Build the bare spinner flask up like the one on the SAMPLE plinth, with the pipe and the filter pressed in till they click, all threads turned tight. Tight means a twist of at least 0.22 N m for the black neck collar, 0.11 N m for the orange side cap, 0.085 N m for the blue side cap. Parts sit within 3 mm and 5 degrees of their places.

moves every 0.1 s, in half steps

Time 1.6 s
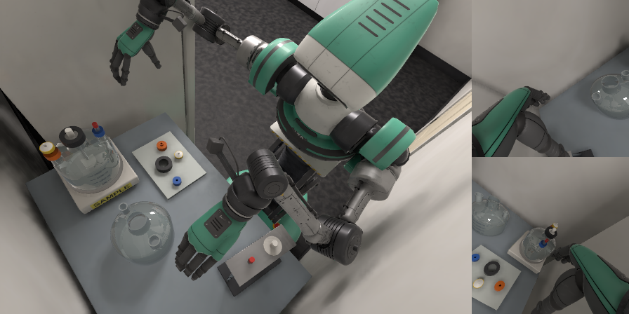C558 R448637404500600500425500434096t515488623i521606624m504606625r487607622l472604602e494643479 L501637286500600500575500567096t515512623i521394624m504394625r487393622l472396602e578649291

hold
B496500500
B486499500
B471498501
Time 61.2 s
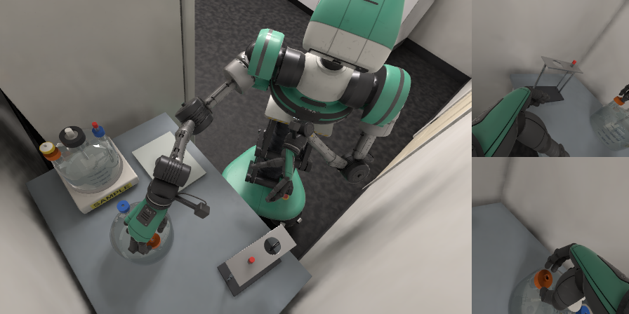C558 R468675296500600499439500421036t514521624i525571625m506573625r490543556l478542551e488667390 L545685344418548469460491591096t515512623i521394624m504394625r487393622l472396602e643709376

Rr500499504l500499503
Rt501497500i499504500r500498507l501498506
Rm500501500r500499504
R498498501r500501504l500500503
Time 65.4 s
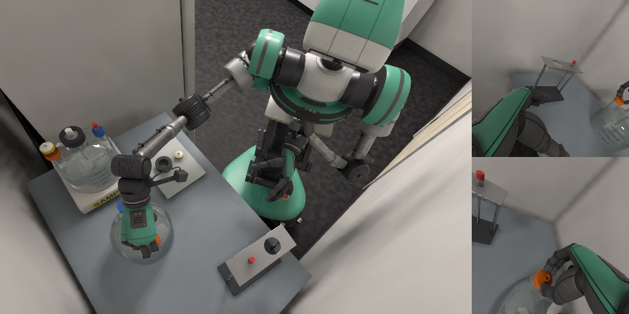C558 R467676296500600499506499400023t515528625i524565625m506566626r490540566l478539560e485664392 L545685344418548469460491591096t515512623i521394624m504394625r487393622l472396602e643709376

R500514500502626499500
R502514499502628499500i499501500
R501512497503630501500
R499512498503630501500m500500501
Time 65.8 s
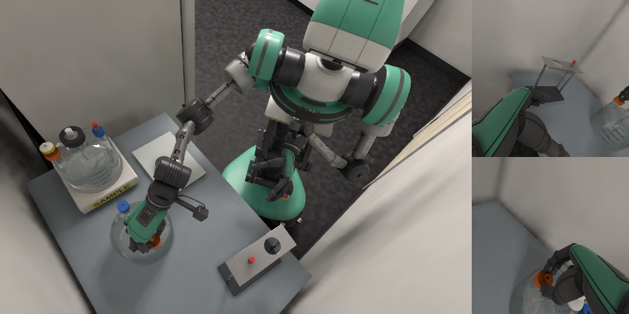C558 R467677296501600499428500431022t515528625i523565625m506565625r490540566l478539560e489667389 L545685344418548469460491591096t515512623i521394624m504394625r487393622l472396602e643709376

R499510498503630501500
R500504500503576501500
R501494502503482501500e485500510
R499490503501408502500
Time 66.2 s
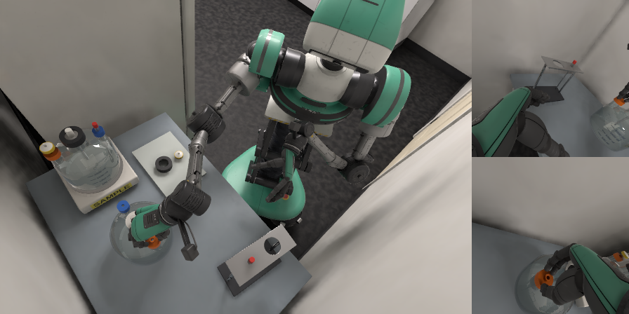C558 R468677295501600500404501470023t515528625i523566625m506565625r490540566l478539560e496663381 L545685343418548469460491591096t515512623i521394624m504394625r487393622l472396602e643710376

R497492506500378500500
R498494505500374500500i501500500
R499496503497374499500
R499498498497374499500
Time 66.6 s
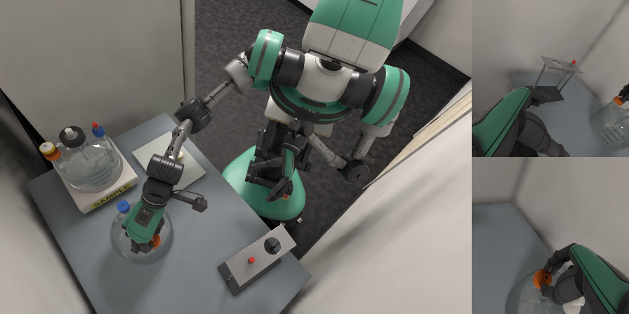C558 R468676296500600502460501408023t515528625i524566625m506565626r490540566l478539560e486667392 L545685344418548469460491591096t515512623i521394624m504394625r487393622l472396602e643710376

R496498500497374499500
R496502500497400499500
R496512500497446499500
R498518501498510501500
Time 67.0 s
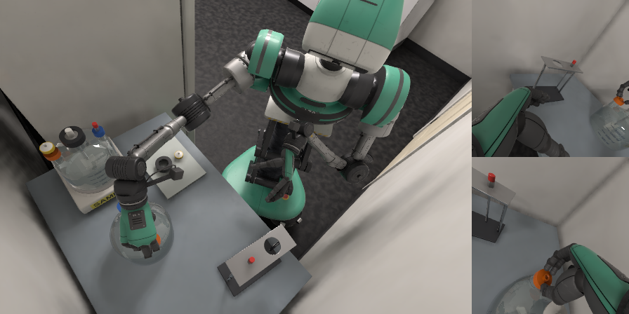C558 R467677296500600500526500403023t515528625i524566625m506565625r490540566l478539560e486661390 L545685344418548469460491591096t515512623i521394624m504394625r487393622l472396602e643710376

R501512502500572500500
R501512502502612499500
R501512502502626499500
R502512499502628499500
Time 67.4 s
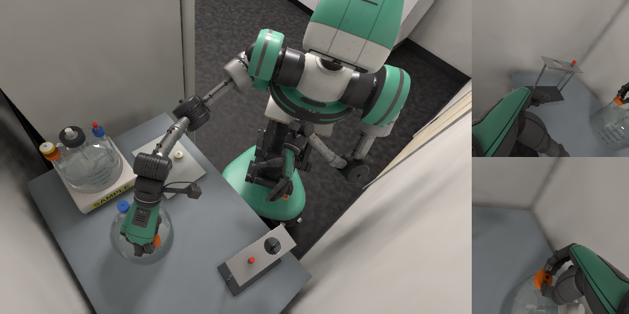C558 R467677296500600500464500407023t515528625i524566625m506565625r490540566l478539560e486667393 L545685344418548469460491591096t515512623i521394624m504394625r487393622l472396602e643710376

R504510498500628500500m500501501
R502510499501630502500
R501508497503630501500i499500500
R502502499501576502500m500502502
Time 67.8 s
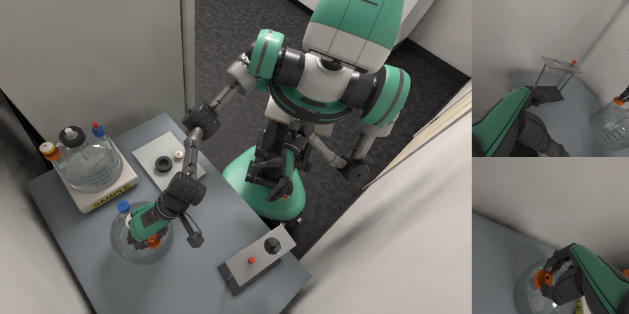C558 R467677296500600500405500469022t515528625i524565625m506564624r490540566l478539560e496663382 L545685344418548469460491591096t515512623i521394624m504394625r487393622l472396602e643710376

R502492499500482500500e486500512
R499490503500408500500e446526555
R497492504500378500500e441528567
R500494504498400501500i501500500m500499500
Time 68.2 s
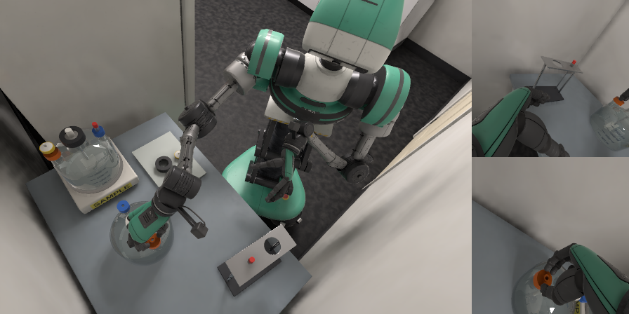C558 R467676296500600501425501434023t515528625i523566625m506567626r490540566l478539560e490666388 L545685344418548469460491591096t515512623i521394624m504394625r487393622l472396602e643709376

R501494502497446499500m500499499
hold
hold
hold
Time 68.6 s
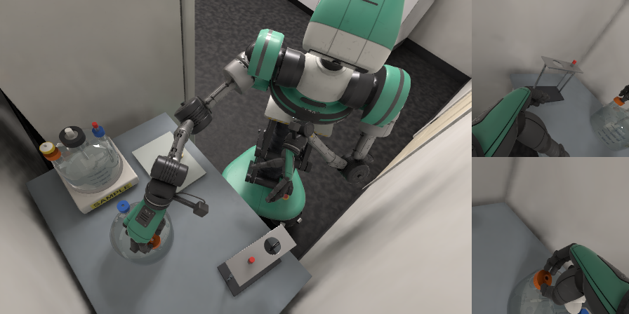C558 R468676296500600500442500418023t515528625i524566625m506566625r490540566l478539560e487667391 L545685343418548469460491591096t515512623i521394624m504394625r487393622l472396602e643709376

R497500499500452500500
R496502500500402500500
R494500501500376500500
R496500500497382499500
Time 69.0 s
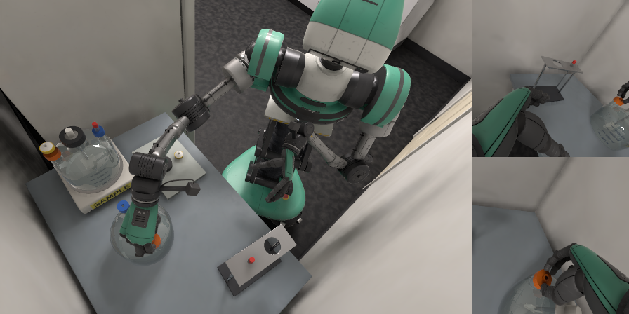C558 R467676296500600501492501400023t515528625i524566625m506566625r490540566l478539560e485664392 L545685344418548469460491591096t515512623i521394624m504394625r487393622l472396602e643709376

R497508499497422499500
R498516501497476499500
R501516502500544500500
R501512502502594499500
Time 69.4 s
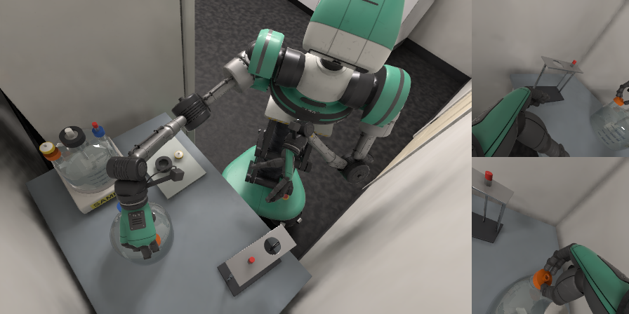C558 R467677296500600499515499401023t515528625i524565625m506565624r490540566l478539560e485663391 L545685344418548469460491591096t515512623i521394624m504394625r487393622l472396602e643709376

R503512501502622499500
R502512499502628499500m500500501
R504512498503628501500i499500500
R504510498503628501500
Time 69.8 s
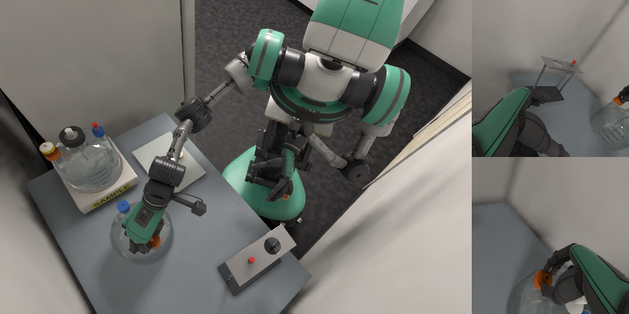C558 R467677296500600500435500424022t515528625i524565625m506565624r490540566l478539560e488667390 L545685344418548469460491591096t515512623i521394624m504394625r487393622l472396602e643709376

R503510496501630502500t501501499m500501502
R501506497501614502500m501501502
R502498499501532502500
R503490501500440500500
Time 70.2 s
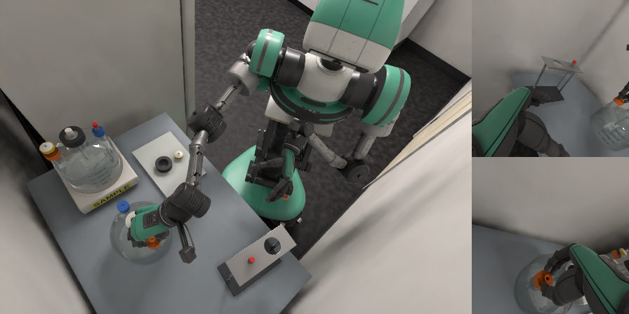C558 R467677295500600500402500478022t515529624i523565625m507566626r490540566l478539560e498662380 L545685343418548469460491591096t515512623i521394624m504394625r487393622l472396602e643709376

R499492503500386500500i501500500m500500501e436534567
R498492505500374500500
R497496504499374498500m499500499
R498496501499374498500t500499501
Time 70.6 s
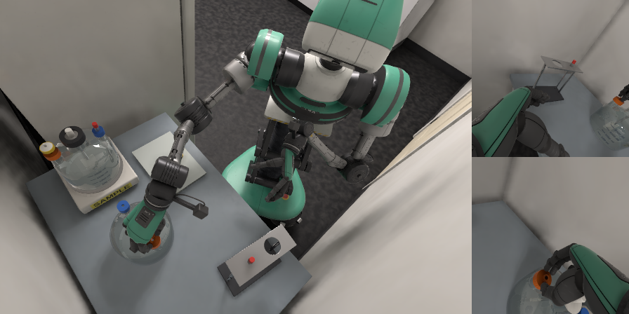C558 R467676296500600501450501413022t515529624i524565625m506566626r490540566l478539560e487666391 L545685344418548469460491591096t515512623i521394624m504394625r487393622l472396602e643710376

R497498499499374498500
R496498500497382499500
R496508502495422498500
R496518502497476499500
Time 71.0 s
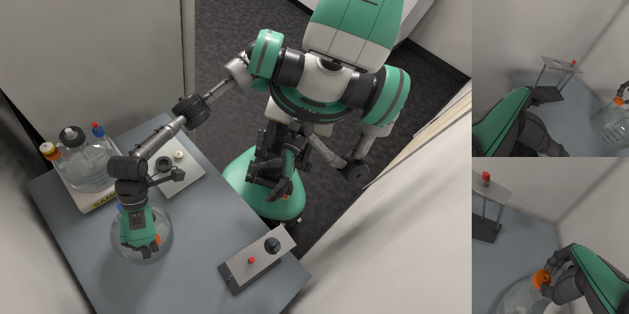C558 R467676296500600500524500403023t515528625i524565625m506566625r490540566l478539560e486661390 L545685344418548469460491591096t515512623i521394624m504394625r487393622l472396602e643710376

R500518500500542500500
R501512502503594501500m500500501
R503512501502622499500
R502512499500628500500m501500501
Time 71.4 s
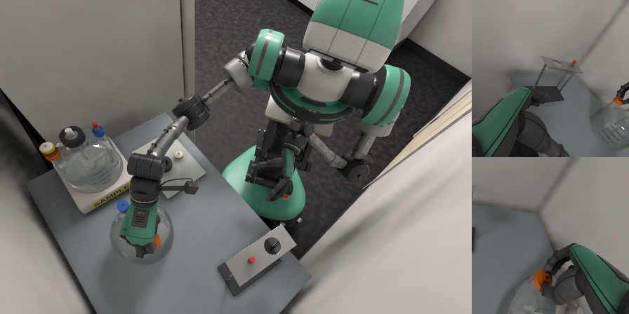C558 R467677296500600500474500403023t515528625i524565625m506566625r490540566l478539560e485667393 L545685344418548469460491591096t515512623i521394624m504394625r487393622l472396602e643710376

R504512498500630500500
R504510498502630499500
R503510496502628499500t500501499m500500502
R503506496503612501500
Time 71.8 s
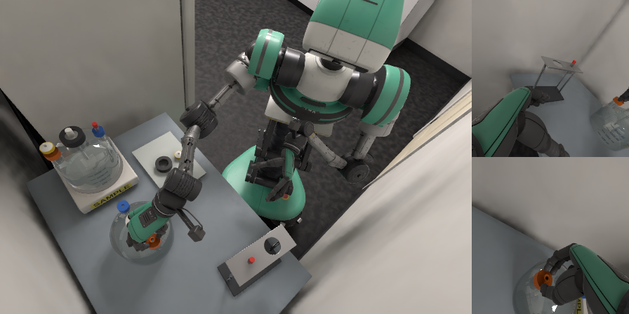C558 R467677296501600499409500459023t515527625i524565625m507565624r490540566l478539560e494665384 L545685344418548469460491591096t515512623i521394624m504394625r487393622l472396602e643710376

R504498498501532502500m500501502
R503492501501440502500e465518535
R497492504500386500500e436532567
R497492506500374500500
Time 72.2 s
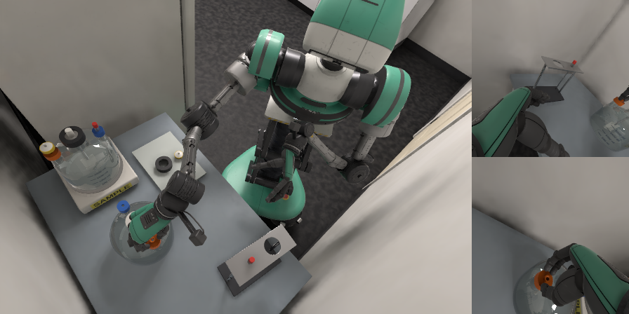C558 R467677295500600501418501443022t515528624i524565625m507566626r490540566l478539560e491665386 L545685343418548469460491591096t515512623i521394624m504394625r487393622l472396602e643709376

R499496503499374498500m500500499
R498498501497382499500
R498508501497422499500
R496516502497476499500t500500501
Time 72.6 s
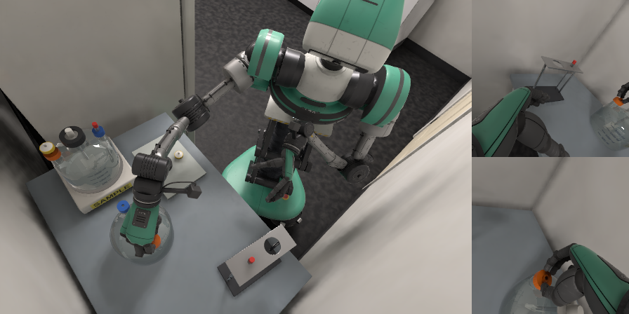C558 R467677296500600501480501402022t515528624i524565625m507565625r490540566l478539560e485666393 L545685344418548469460491591096t515512623i521394624m504394625r487393622l472396602e643709376

R500516500498544501500
R500512500500594500500
R502510499502622499500
R501510497502628499500
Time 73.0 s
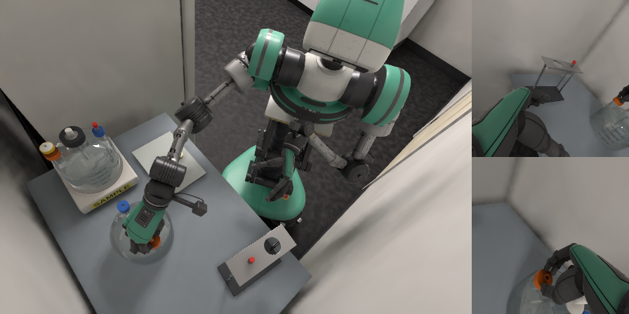C558 R467678296500600500436500424022t515529625i524565625m507565624r490540566l478539560e488667390 L545685344418548469460491591096t515512623i521394624m504394625r487393622l472396602e643709376

R501510497500630500500i499500500m499501502
R501506497501622502500
R502498499501580502500
R503490501501536502500t502499499
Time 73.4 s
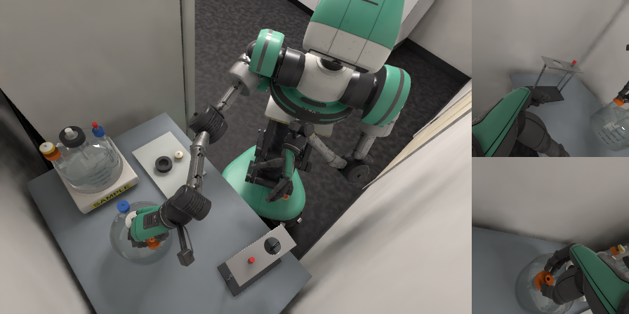C558 R467677295500600500401500489022t515528625i523565625m506566626r490540566l478539560e500660378 L545685343418548469460491591096t515512623i521394624m504394625r487393622l472396602e643709376

R499490503t501500499
R499492503500502500500i501500500
Rm501499499
hold
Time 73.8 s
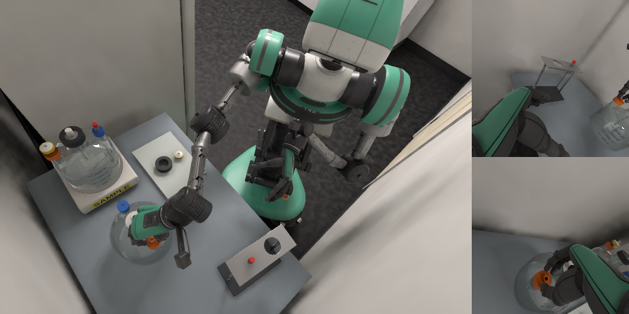C558 R467676295500600500400500493022t516528624i524565625m506566626r490540566l478539560e501659377 L545685344418548469460491591096t515512623i521394624m504394625r487393622l472396602e643709376

hold
Rt499500501
R498498501500476500500t499493501i500507500m500507500
R497498499500432500500t500488500i500512500m500512500e452534545
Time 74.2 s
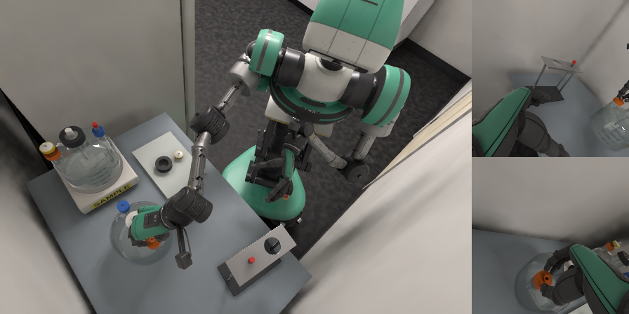C558 R468676295500600500401500488024t515527625i524566625m507566625r490540566l478539560e500659378 L545685344418548469460491591096t515512623i521394624m504394625r487393622l472396602e643709376

R496500500500396500500i500512500m500512500
R497500504500382500500t500493500
R499498503500380500500t500497500
R501498502499380498500
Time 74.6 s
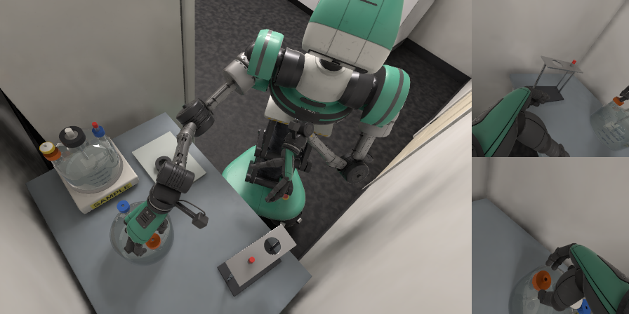C558 R467676295500600501437501422047t515516624i524578625m507578625r490540566l478539560e488667389 L545685344418548469460491591096t515512623i521394624m504394625r487393622l472396602e643710376

R500498500499380498500
R497498499499382498500
R497496499497406499500
R500496500496450497500
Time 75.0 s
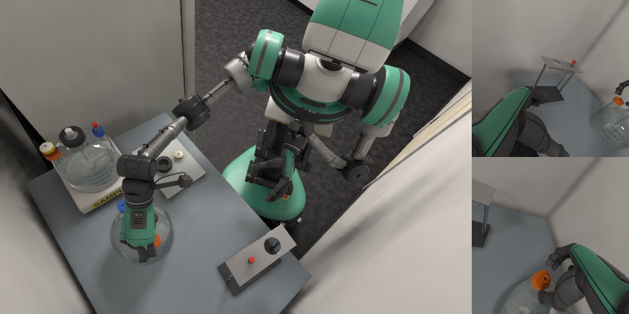C558 R467676295499600501510501400047t515516624i524578625m507578625r490540566l478539560e486663391 L545685344418548469460491591096t515512623i521394624m504394625r487393622l472396602e643710376

hold
hold
R500500500500500500500
hold
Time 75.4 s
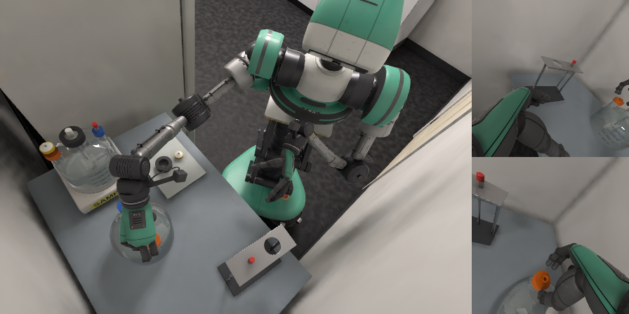C558 R467676295500600500516500401047t515516624i524578625m507578625r490540566l478539560e486662390 L545685344418548469460491591096t515512623i521394624m504394625r487393622l472396602e643710376

hold
R503514501t500506500i500494500m500494500
R503528501t500512500i500489500m500489500
R503530501t500512500i500488500m500488500
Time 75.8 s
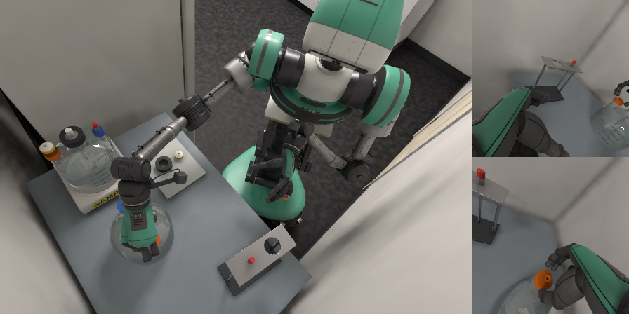C558 R467679295500600500516500401037t515521624i524573625m507573625r490540566l478539560e486664391 L545685344418548469460491591096t515512623i521394624m504394625r487393622l472396602e643710376

R500520500t500501500i499500500m500499500
Rt501506498i499500499m499501499r500500499l501500498
R500514500502508499500t502513497i499497499m499498498r500500497l501500497
R500510500500546500500t502516496i499494498m499494497
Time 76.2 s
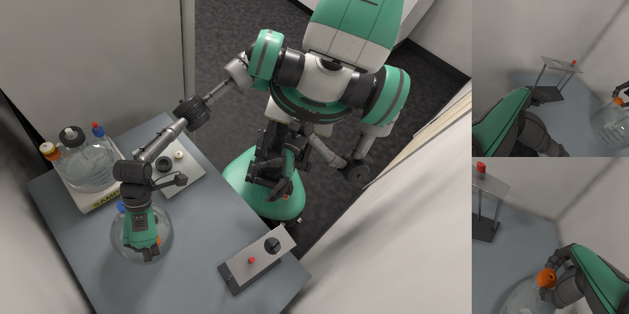C558 R467681296500600500515500401033t515522624i523570625m506571625r490540565l479539559e486665392 L545685344418548469460491591096t515512623i521394624m504394625r487393622l472396602e643710376

R500510500500588500500m500494498r500500497l501500497
R500510500500612500500t502516496i499493498m500493498r500500497
R499508498500610500500t504515497i499493499l501500497
R498506496501574502500t506515497m500492498r500500497
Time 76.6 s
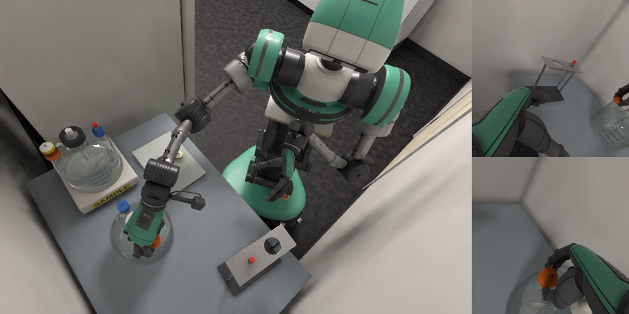C558 R468682296501600500451500413030t510525623i524569624m506571624r490540561l479539555e487670393 L545685344418548469460491591096t515512623i521394624m504394625r487393622l472396602e643710376

R497506499501532502500t509515497r500500497l500500498
Rt511516497l500500498
hold
R497504499t509512498i499496499m499494498r500501499
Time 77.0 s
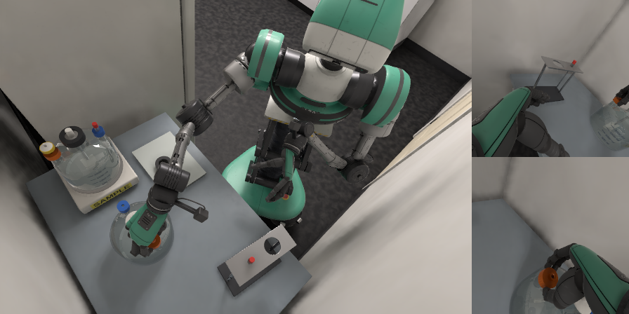C558 R468682295500600500440500420030t509524623i524569625m507571625r491540559l479539553e488670392 L545685344418548469460491591096t515512623i521394624m504394625r487393622l472396602e643710376

R497502499t503504500i499498500m500498500r500501500
R497498499t499500500i500501500m500501500r500500501l500500501
Rt500499500
R500494500t500499500i500502500m500502500
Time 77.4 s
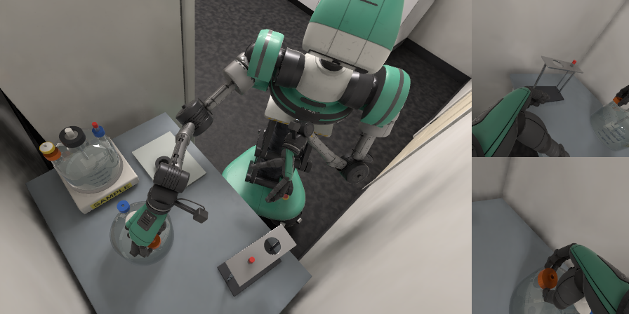C558 R467682295500600500440500420033t508522624i525570625m507572625r491540559l479539553e488670391 L545685344418548469460491591096t515512623i521394624m504394625r487393622l472396602e643710376

R500476500t500498500i500503500m500503500
R501454506500498500500t501494500i500506500m500506500r500500501l500500501
R506432531500482500500t504487500i500512500m500511500r500500502l500500502
R509424561500464500500t505484500i499515500m500514500e464488538
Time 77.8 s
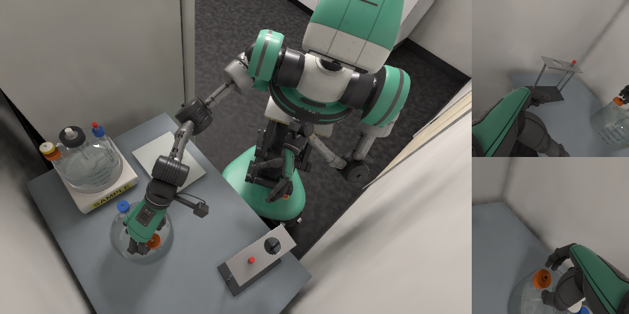C558 R468674297500600500443500418046t509517624i525576625m507578625r491540560l479539555e487667391 L545685343418548469460491591096t515512623i521394624m504394625r487393622l472396602e643710376

R507448596500460500500t505489500r500500502l500500502e452508570
R504484619500468500500r499500502l500500502
R499520628502476499500i500502500
R494536626501482497500r500500502l500500502
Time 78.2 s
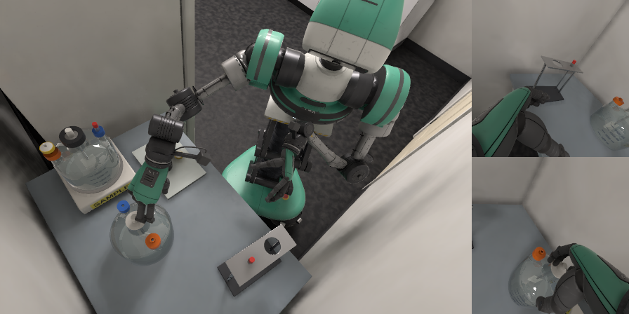C558 R469668319499600499463499407067t514506624i524587625m507588625r490540563l478539557e478672409 L545685344418548469460491591096t515512623i521394624m504394625r487393622l472396602e643710376

R489548622504486498500r500500502
R487554619504490498500t501500501r500500502l501500502
R485560618502494499500r500500502e507538626
R483564614502496499500e531552615
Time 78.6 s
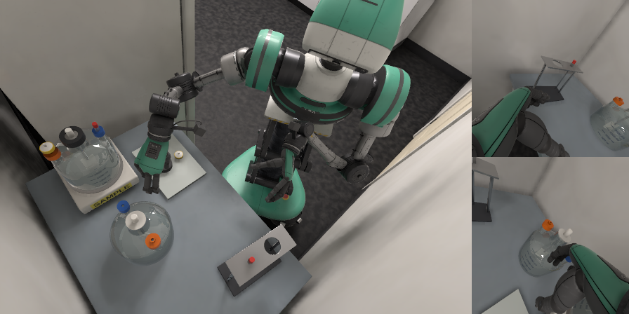C558 R466679343499600499470499405068t515505624i524588625m507588625r490540565l479539559e475679435 L545685344418548469460491591096t515512623i521394624m504394625r487393622l472396602e643710376

R481568611r500501501e550562600
R479570607e563564591
R477578604502502499500
R478578594502506499500
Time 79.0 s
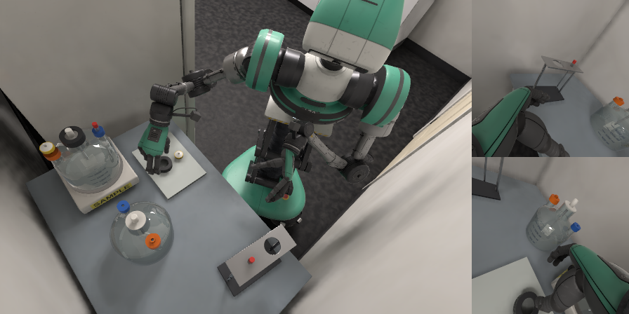C558 R462693364500600499471499404068t515506625i524588625m507588625r490540566l479539559e487692455 L545685344418548469460491591096t515512623i521394624m504394625r487393622l472396602e643710376

R486552562
R494522526503504501500
hold
hold
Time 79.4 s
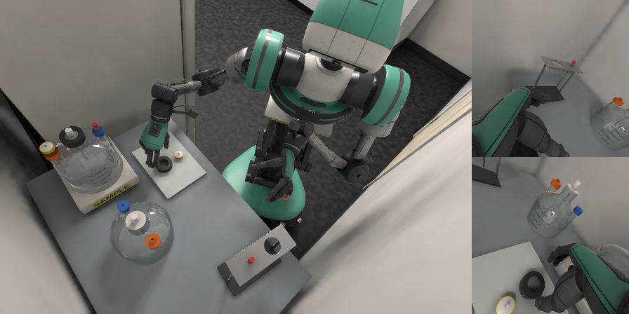C558 R460700372500600499468499405068t515506625i524588625m507588625r490540566l479539559e494696461 L545685344418548469460491591096t515512623i521394624m504394625r487393622l472396602e643710376

hold
hold
R504536503
R507572505
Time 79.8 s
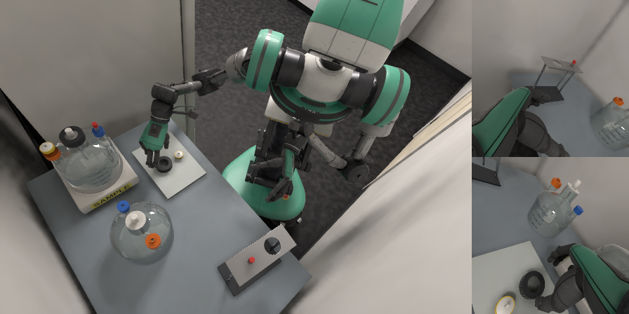C558 R460702372500600500468500405068t515506625i524588625m507588625r490540566l479539559e495697461 L545685344418548469460491591096t515512623i521394624m504394625r487393622l472396602e643710376

R507582505
R504562503
R500536500
R500514500
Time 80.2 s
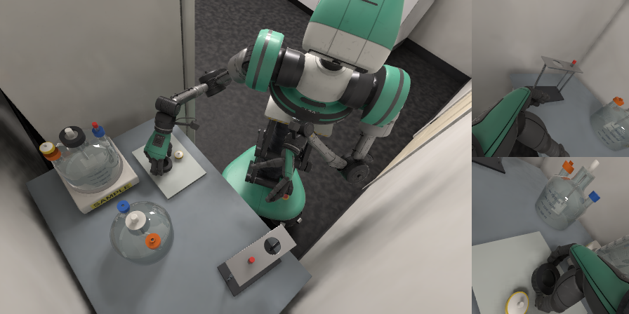C558 R461715373500600500468500405068t515506625i524588625m507588625r490540566l479539559e502700465 L545685344418548469460491591096t515512623i521394624m504394625r487393622l472396602e643710376

hold
hold
R500498500t500501500i500496501m499497501
Rt500507500i500490501m499492501
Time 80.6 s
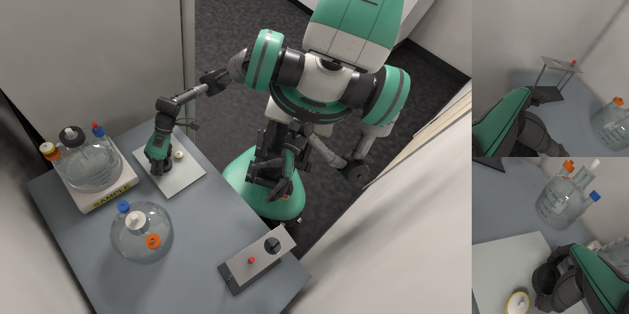C558 R461715373500600500468500405066t515506625i524586626m506587625r490540566l479539559e502700465 L545685344418548469460491591096t515512623i521394624m504394625r487393622l472396602e643710376

R499498498t500511499i500487500m500488500
Rt500510500m500489500
Rt500497500i500501500m500498500
Rt500508499i499496499m500498499r500500499
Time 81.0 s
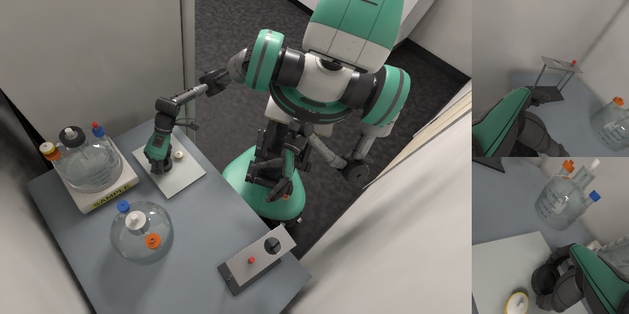C558 R461715373500600500468500405057t515508625i524580626m506580626r490540566l479539559e502700465 L545685344418548469460491591096t515512623i521394624m504394625r487393622l472396602e643710376

Rt501518498i499493499m500495498r500500497l500500498
R498496501t501525496i499489498m500491497
R498478501t502522498r500500497l501500497
R500454496t502523497i499486498m500488498r500500497
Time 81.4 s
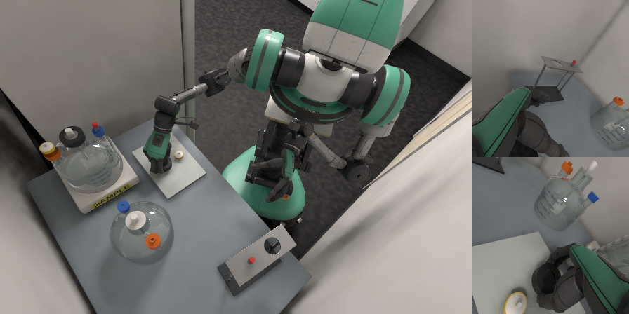C558 R461712373500600500468500405053t515511624i524579625m506580625r490540563l479539557e501700465 L545685344418548469460491591096t515512623i521394624m504394625r487393622l472396602e643710376

R499426473500498500500l501501497
R496408447r500500497
R493404421
R494410410i498487498r500500497l500500498
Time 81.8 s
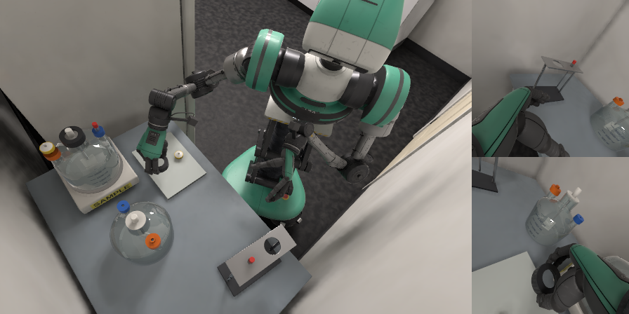C558 R460695361500600500469500405053t515511624i524579625m506579625r490540560l479540554e488693454 L545685344418548469460491591096t515512623i521394624m504394625r487393622l472396602e643710376

R491414405500498500500
R491416405
R490416403r499501498l500501498e453430405
R490416403e472440395
